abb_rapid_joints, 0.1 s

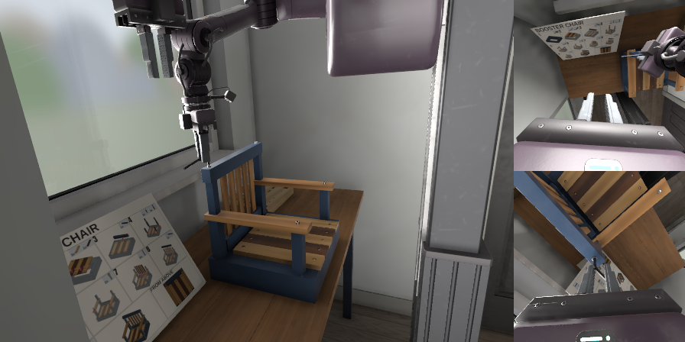R joints 95 -2 -110 80 -71 8 119, 453 67 371, 0 0 -100, -81 59 0, 18. L joints 140 53 -122 122 -84 29 -42, 402 239 575, 0 0 -100, -24 -97 0, 20. Torso joints 944. Base. Camera 12 694 546, 41 -87 -29, -91 -41 -7
T_ROB_R: MoveAbsJ [95.2,-2.1,-110.1,79.9,-70.9,8.1,118.6], vmax, fine, tool0;
T_ROB_R: g_MoveTo 17.7;
T_ROB_L: MoveAbsJ [140.3,53.3,-122.1,121.7,-84.2,29.0,-42.4], vmax, fine, tool0;
T_ROB_L: g_MoveTo 20.5;
Set_torso [944.0];
Set_base [0.0,0.0,0.0];

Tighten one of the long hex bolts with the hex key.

T_ROB_R: MoveAbsJ [95.4,-2.7,-111.0,78.8,-70.3,9.0,128.2], vmax, fine, tool0;
T_ROB_R: g_MoveTo 12.9;
T_ROB_L: MoveAbsJ [140.0,53.4,-122.3,121.8,-83.9,28.7,-42.4], vmax, fine, tool0;
Set_torso [946.4];
